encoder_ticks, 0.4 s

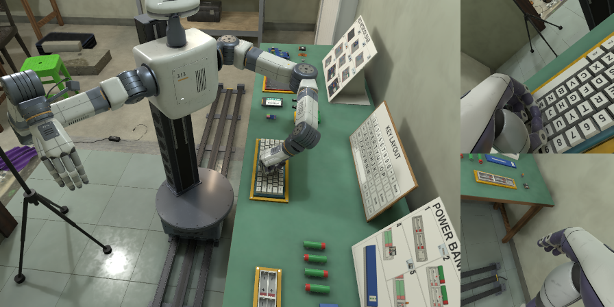R joints -43 84 90 104 92 -100 9, 382 -523 310, 0 0 -100, 100 0 0, 96, tips 15 -12 123, 21 106 124, 4 106 125, -13 107 122, -28 104 102. L joints 82 24 -88 74 120 -86 -90, 522 56 24, 0 0 -100, 73 69 0, 0, tips 18 -40 106, 20 -50 107, 7 -44 71, -10 -40 63, -21 -39 57. Torso joints 601. Camera 1094 -559 896, -58 44 -68, 62 78 -2
1557,3007,3073,3234,3089,912,2146,96,15,-12,123,21,106,124,4,106,125,-13,107,122,-28,104,102,2981,2324,1049,2885,3417,1072,1027,0,18,-40,106,20,-50,107,7,-44,71,-10,-40,63,-21,-39,57,601

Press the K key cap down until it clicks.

1556,3009,3072,3232,3089,914,2147,96,15,-12,123,21,106,124,4,106,125,-13,107,122,-28,104,102,2973,2323,1047,2879,3412,1076,1020,0,20,-60,93,23,-33,94,7,-44,66,-10,-41,58,-20,-40,54,601
